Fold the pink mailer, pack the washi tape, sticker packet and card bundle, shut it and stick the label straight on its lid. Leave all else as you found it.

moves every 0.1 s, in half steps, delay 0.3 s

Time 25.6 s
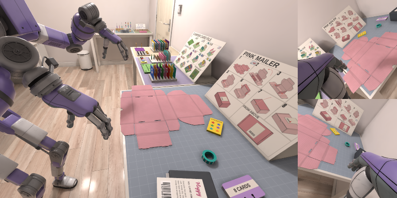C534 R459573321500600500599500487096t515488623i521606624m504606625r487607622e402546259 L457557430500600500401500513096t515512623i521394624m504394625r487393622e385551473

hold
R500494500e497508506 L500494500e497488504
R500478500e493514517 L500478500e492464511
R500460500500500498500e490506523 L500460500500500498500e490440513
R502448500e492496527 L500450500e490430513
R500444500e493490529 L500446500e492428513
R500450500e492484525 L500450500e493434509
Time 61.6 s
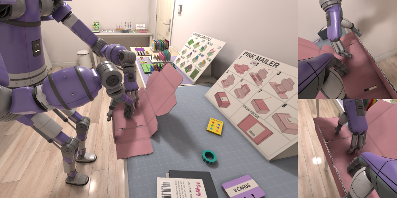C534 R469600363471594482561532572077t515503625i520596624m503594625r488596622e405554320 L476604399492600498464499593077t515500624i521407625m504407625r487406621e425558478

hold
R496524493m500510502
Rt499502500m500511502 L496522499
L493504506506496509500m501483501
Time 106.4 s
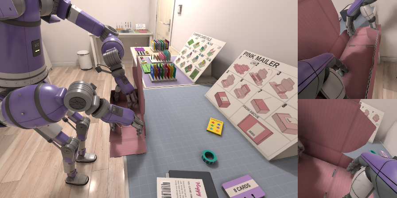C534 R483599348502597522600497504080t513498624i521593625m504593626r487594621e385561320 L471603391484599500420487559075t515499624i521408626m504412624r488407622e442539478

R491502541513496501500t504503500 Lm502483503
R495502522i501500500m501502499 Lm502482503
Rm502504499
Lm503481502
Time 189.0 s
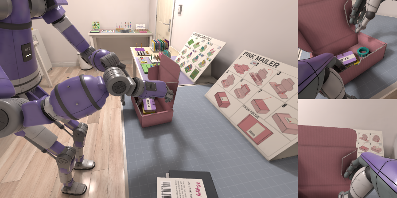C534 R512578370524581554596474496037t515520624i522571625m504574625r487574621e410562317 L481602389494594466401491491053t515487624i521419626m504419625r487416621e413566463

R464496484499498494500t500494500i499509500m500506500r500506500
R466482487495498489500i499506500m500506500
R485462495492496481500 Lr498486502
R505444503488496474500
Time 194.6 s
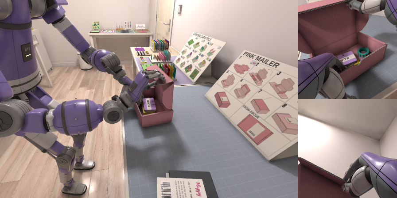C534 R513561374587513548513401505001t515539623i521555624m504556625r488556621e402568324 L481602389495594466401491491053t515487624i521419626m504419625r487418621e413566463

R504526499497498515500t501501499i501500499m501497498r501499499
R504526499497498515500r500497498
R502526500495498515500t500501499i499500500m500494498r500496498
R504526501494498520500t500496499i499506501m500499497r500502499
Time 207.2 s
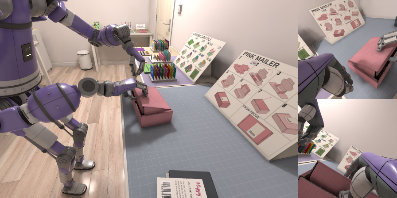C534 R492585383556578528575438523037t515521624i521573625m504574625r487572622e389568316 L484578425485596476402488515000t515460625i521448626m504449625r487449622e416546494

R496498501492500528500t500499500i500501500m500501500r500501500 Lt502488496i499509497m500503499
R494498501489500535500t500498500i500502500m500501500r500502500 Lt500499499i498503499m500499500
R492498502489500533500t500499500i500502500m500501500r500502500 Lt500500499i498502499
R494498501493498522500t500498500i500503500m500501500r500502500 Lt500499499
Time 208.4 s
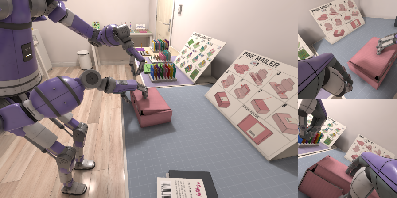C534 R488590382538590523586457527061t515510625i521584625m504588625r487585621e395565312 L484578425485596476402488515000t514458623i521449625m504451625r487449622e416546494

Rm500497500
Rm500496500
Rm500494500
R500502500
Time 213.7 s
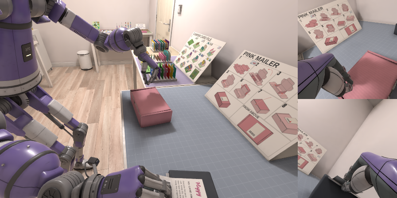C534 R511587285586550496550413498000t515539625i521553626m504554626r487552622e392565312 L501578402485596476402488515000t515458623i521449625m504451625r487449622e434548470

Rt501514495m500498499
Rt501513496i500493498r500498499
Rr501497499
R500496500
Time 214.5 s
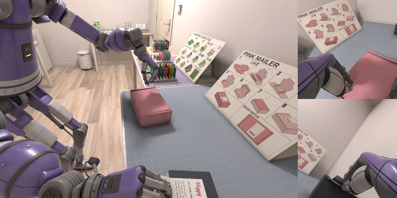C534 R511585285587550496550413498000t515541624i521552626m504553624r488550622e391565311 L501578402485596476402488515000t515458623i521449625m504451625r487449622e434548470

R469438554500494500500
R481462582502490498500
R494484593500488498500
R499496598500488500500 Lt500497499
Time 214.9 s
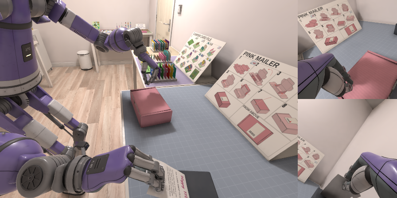C534 R505570291586551498551414499000t515542624i521552626m504554624r488548621e379563305 L501578402485596476402488515000t515458623i521449625m504451625r487449622e434548470

R500500600500488500500
R499500598500486500500
R502500600500486500500
R502500600500486500500
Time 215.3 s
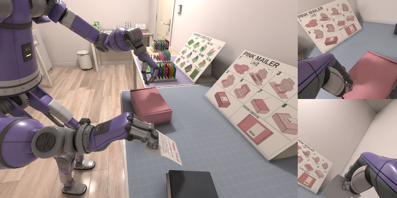C534 R504568313586550505550414503000t515542624i521552626m504554624r488548621e377566309 L501578402485596476402488515000t515458623i521449625m504451625r487449622e434548470

R500500600500486498500
R501500596500488500500
R501500598500488500500
R500500602502486500500
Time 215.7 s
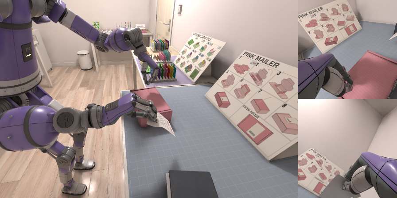C534 R504568336586550514549413508000t515542624i521552626m504554624r488548621e378569315 L501578402485596476402488515000t515458623i521449625m504451625r487449622e434548470

R500500600500486500500
R498504595500488500500
R498508584500490500500
R495516577
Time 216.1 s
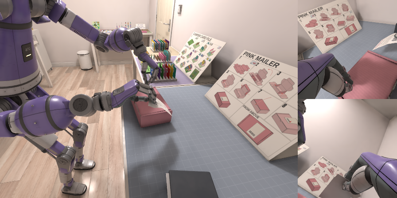C534 R504568358584550522548413513000t515542624i521552626m504554624r488548621e382571322 L501578402485596476402488515000t515458623i521449625m504451625r487449622e434548470

R489522562500496500500
R485530551
R481534525t502511496m501496499
R477538505
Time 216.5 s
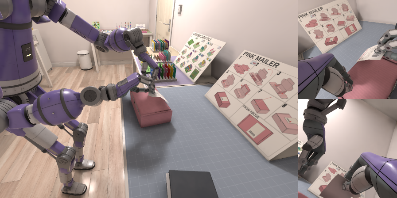C534 R503571376583550526547413515000t515542624i521552626m504554624r488548621e383574333 L501578402485596476402488515000t515458623i521449625m504451625r487449622e434548470

R478538495
R482536494
R485534495
R489530496
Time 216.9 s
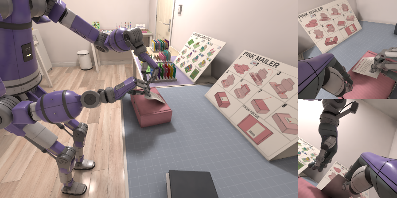C534 R498579379583550527547413515000t515541624i521552626m505553625r488548621e377576339 L501578402485596476402488515000t515458623i521449625m504451625r487449622e434548470

R495518497
hold
R500500500
hold
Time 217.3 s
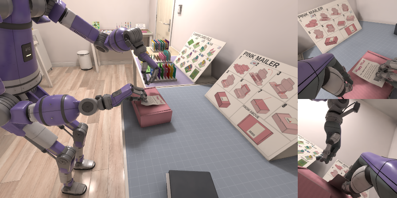C534 R496585378583550527547413515000t515541624i521552626m505553625r488548621e374576342 L501578402485596476402488515000t515458623i521449625m504451625r487449622e434548470

hold
hold
L511508465
L523514429
L526516416e530492430
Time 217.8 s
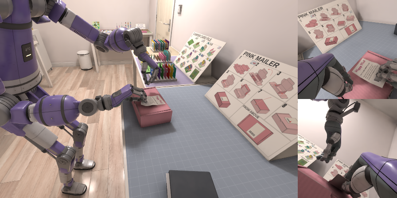C534 R496585378582550527548413515000t515541624i521552626m505553625r488548621e374576342 L501578402485596476402488515000t515458623i521449625m504451625r487449622e434548470

L523518421500498500500
L516526445
L510532469
L505530487
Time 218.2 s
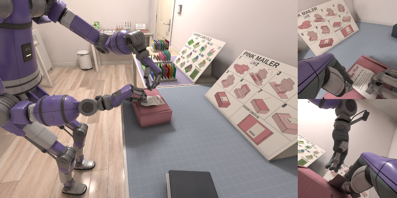C534 R496585378582550526548413515000t515541624i521552626m505553625r488548621e374576342 L506581387485596476402488515000t515458623i521449625m504451625r487449622e439547456

L501528496
L499530496
L498532498t501492498i499506498m500501500
L496530499t503479492i498513495m500503499
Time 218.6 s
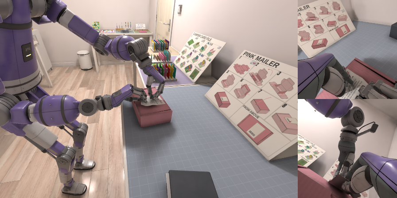C534 R496585378582550526548413515000t515541624i521552626m505553625r488548621e374576342 L508587381485596476402488514000t515458623i521449625m504451625r487449622e439548451

Lt505468484i498519491m501505497
Lm501505497
Li499520490
Rt502508497i500495498m500497498
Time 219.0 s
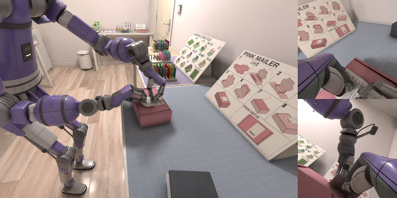C534 R496586378582550526548414516000t515541625i521552626m505553625r488549621e374576342 L508588381486596476402489514000t515457623i520449626m504454623r488453619e439548450

Rt501503499i500498499m500499499
Rt500499500i500501500m500501500r500501500
Rt500499500i500502500m500502500r500502500
Rt500499500i500502500m500502500r500503500
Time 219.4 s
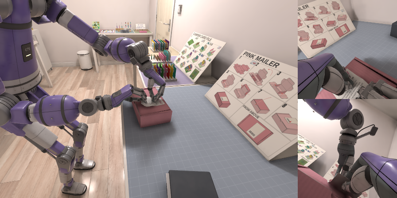C534 R496586378582550526548413516000t515541624i521552626m505553625r488549621e374576342 L509588381486596476402489515000t515455623i522449626m505454622r488454619e439548450

Rt500499499i500503500m500503500r500503500
Rt500496499i500507500m500506500r500507500
Rt500491499i500510500m500510500r500513500
Rt500491499m500507501
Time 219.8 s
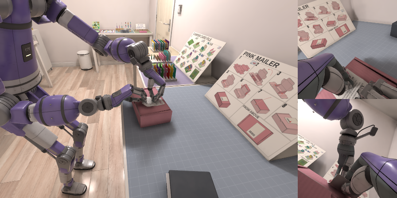C534 R496585378582550527547413515002t515537625i521554626m505555625r488551621e374576342 L509588381486596476402490515000t515455623i522449625m505454622r488454619e439548450

hold
R500500498
R495496497
R489492496t500501500
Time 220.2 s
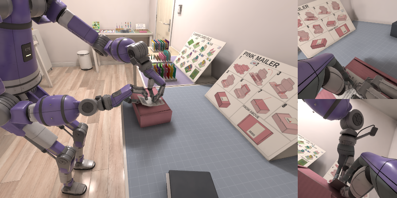C534 R496585378583550527547413515022t515527624i521563625m505564625r488563621e374576342 L509588380486596476402490515000t515455623i522449625m505455622r488454619e439548450

R485492495t500502500m499500500
R482496494t500503500
R480500492t500504500
R477498491t500504499
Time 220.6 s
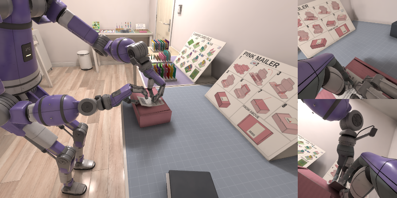C534 R495584378583550526547413515024t515525624i521564626m505564626r488564621e373576341 L508589380486596476402489515000t515455623i522450625m505455622r489455618e439548450

R473496488t500504499
R467496481 Li497518491
R461494470t499501500
R463492463
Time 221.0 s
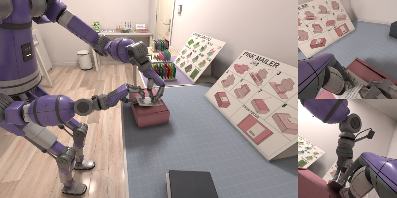C534 R491584376583550527547413515021t516528625i521564626m504564626r488564621e369575340 L508589380485596475402489515000t515455623i522450625m505455622r489457618e439548450

R478494476
R494500493t500499500
R502502500
hold
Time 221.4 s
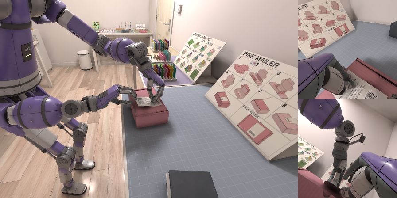C534 R483582370583550526547413516019t515530624i521564626m504564626r488564621e361573334 L508589380486596476402489515000t515454623i522450625m505455622r489456618e439548450

R503498493 L500520508t503479490i498514494m500502500
R502484461 L502496508500502502500t501488494i499508496m499499501
R504468427500500502500 L506474507500506502500t500497498i497503499m499497503
R518460416499500506500 L513482505t499505501i496498501m499496502
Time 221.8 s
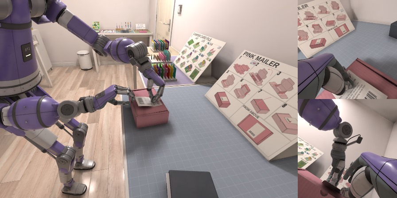C534 R482582370583550527547413515020t515529624i521564626m504564626r488564621e361573334 L508589380486596475402489515000t515454623i522450625m505455622r489456618e439548450

R533460417496500511500 L517510504t499504501i498500500
R553464425494500518500 L513528503t499503500
R569468433493500524500 L504524501m499497502
R578470436493500526500e604404379 L494498499t500503500
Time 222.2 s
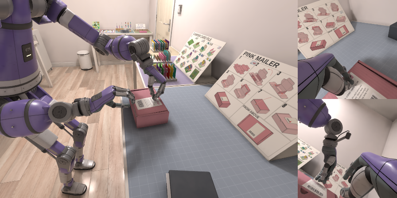C534 R485575354581553526550415516020t515529624i521564626m504564626r488564621e365567313 L509586381484596476402488517000t515454622i523448626m504453624r487449622e440546450

R571474441493500524500e597396401 L479474497i500501500
R544482459495500515500e559428444 L449474485
L427492475
R498500500 L440514480e480522511
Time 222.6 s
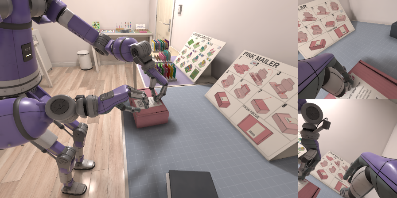C534 R499569340570567524564426520020t515529624i521564626m504564626r488564621e386548289 L510587381484596477402488517000t514455621i523449626m503452624r488450621e440547450

L472526492
L493532497
L500528498
L496502499
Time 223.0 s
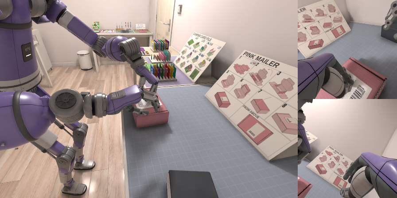C534 R502567336567570523567429521020t515529624i521564626m504564626r488564621e388545286 L498586377485596476402489517000t514457622i523449626m503450625r487449622e436551452

L489480498m500498501
L474480492t500499500i499501499
L458494487
L467512491
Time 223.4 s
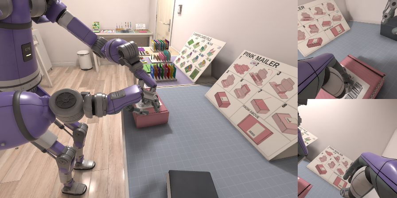C534 R503567336567570523567429521020t515529624i521564626m504564626r488564621e388545287 L497588377484596477402488517000t514457622i523449626m503450625r488450621e436551452

L489522496i500502500m500501500
L500526498
L500520500
L497496503t501499500
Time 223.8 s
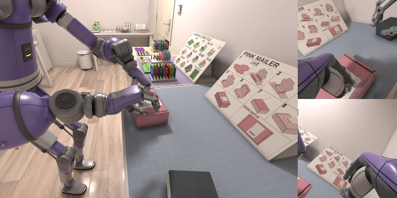C534 R503567336567570523567429521020t515529624i521564626m504564626r488564621e388545287 L491587375485596476402488517000t514457622i522448626m503450625r487449622e433554453

L494470511i500501499
L494454538t500504501i500494501m500495500r499493501
L490456566t500515501i500485501m499485501r500489500e497488562
L486466583t501521501i500480501m500481500r500478501
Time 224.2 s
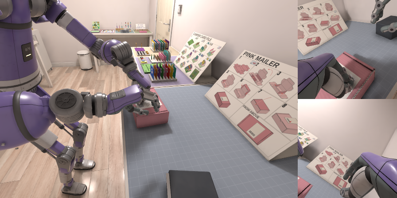C534 R503567336567570523567429521020t515529624i521564626m504564626r488564621e388545287 L491587375484596476402488517000t514458622i522449626m503451625r488450621e433554453

L485472587i499483500m501488500r501484500
L483476590i499490499m501491500
L483476592m501495500r500497499
L483476590
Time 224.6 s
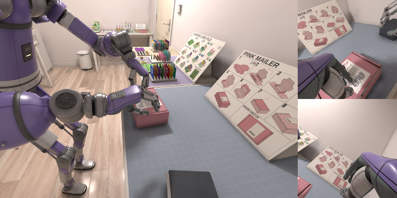C534 R503567336567570523567429521020t515529624i521564626m504564626r488564621e388545287 L488578390485596476402489517025t514474624i522434627m503434626r487433622e431552468

R500500500 L484476584t500500501
L490486549
L498496517
hold
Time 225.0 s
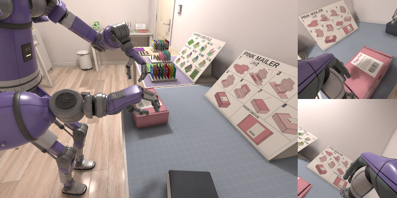C534 R503567336567570523567429521020t515529624i521564626m504564626r488564621e388545287 L485573410485596476402489517037t515480624i521428626m504428625r488427621e424548484

hold
hold
hold
hold
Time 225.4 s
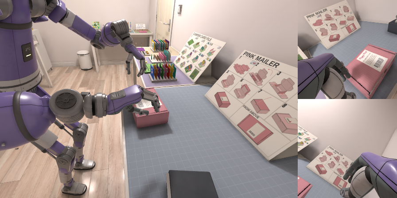C534 R503567336567570523567429521020t515529624i521564626m504564626r488564621e388545287 L484571414484596476402488517036t515479624i521428626m504428625r487427621e423548486

hold
hold
hold
hold
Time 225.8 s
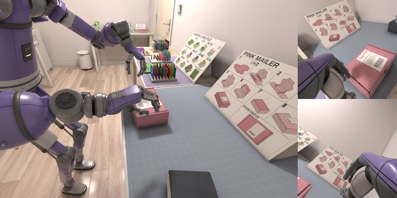C534 R503567336567570523567429521020t515529624i521564626m504564626r488564621e388545287 L484572414484596476402488517036t515479624i521428626m504428625r487427621e423548486

hold
hold
hold
hold
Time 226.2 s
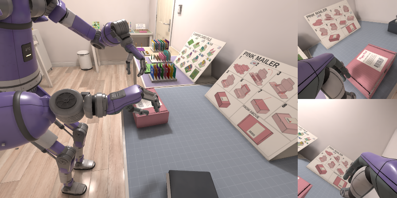C534 R503567336567570523567429521020t515529624i521564626m504564626r488564621e388545287 L484572414484596476402488517036t515479624i521428626m504428625r487427621e423548486

done
